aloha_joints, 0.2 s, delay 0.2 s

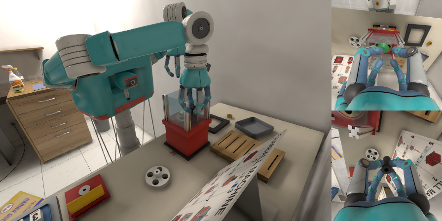R joints 102 30 -77 54 -77 98 -93, 566 -112 278, -1 -1 -100, 75 -66 0, 16, tips 0 -16 121, 15 0 121, 0 13 121, -14 0 121. L joints 109 38 -70 93 -67 98 -151, 401 50 334, 0 0 -100, -62 79 0, 32, tips 0 24 123, 21 0 122, 0 -22 122, -22 0 122. Torso joints 490. Base. Camera 760 -479 484, -57 69 -45, 79 61 -7
[1.906, 0.669, -1.225, 1.622, -1.166, 1.703, -2.642, 0.25, 0.000, 0.024, 0.123, 0.021, 0.000, 0.122, 0.000, -0.022, 0.122, -0.022, 0.000, 0.122, 1.787, 0.520, -1.344, 0.937, -1.348, 1.708, -1.621, 0.13, 0.000, -0.016, 0.121, 0.015, 0.000, 0.121, 0.000, 0.013, 0.121, -0.014, 0.000, 0.121, 0.490, 0.000, 0.000, 0.000]

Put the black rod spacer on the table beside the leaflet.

[1.916, 0.632, -1.223, 1.608, -1.166, 1.699, -2.705, 0.27, 0.000, 0.024, 0.123, 0.024, 0.000, 0.123, 0.000, -0.024, 0.123, -0.024, 0.000, 0.123, 1.613, 0.520, -1.400, 1.015, -1.434, 1.529, -1.611, 0.01, 0.000, -0.007, 0.117, -0.001, -0.001, 0.112, 0.000, -0.001, 0.113, 0.000, -0.001, 0.113, 0.491, 0.000, 0.000, 0.000]
